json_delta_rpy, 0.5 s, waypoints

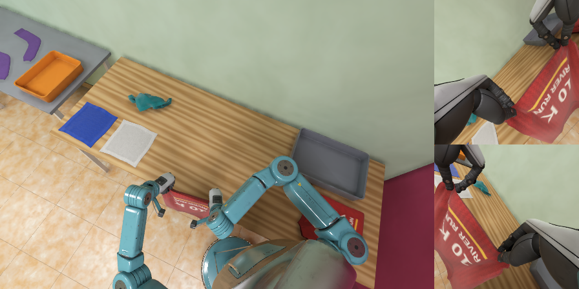R 375 40 378, 1 0 -100, 86 -51 0, 0, tips 13 37 125, 22 50 125, 4 51 126. L 514 178 379, -1 0 -100, -52 86 1, 0, tips 16 -36 124, 21 -51 126, 7 -51 125. Base. Camera 243 174 1296, 35 -27 -90, -47 -88 8

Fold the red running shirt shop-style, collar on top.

{"right": {"position": {"x": 0.9, "y": 0.2, "z": 0.2}, "thumb": {"thumb_x": 5.0, "thumb_y": 33.6, "thumb_z": -15.6}, "index": {"index_x": -3.4, "index_y": -21.5, "index_z": -10.9}, "middle": {"middle_x": 1.1, "middle_y": -10.0, "middle_z": -5.5}}, "left": {"position": {"x": 0.6, "y": 0.5, "z": 0.8}, "thumb": {"thumb_x": 2.1, "thumb_y": -28.2, "thumb_z": -12.6}, "index": {"index_x": -1.6, "index_y": 19.5, "index_z": -9.9}, "middle": {"middle_x": -2.0, "middle_y": 9.9, "middle_z": -5.5}}, "base": {"forward": 5.3, "left": 20.2, "turn_left": -4.8}}
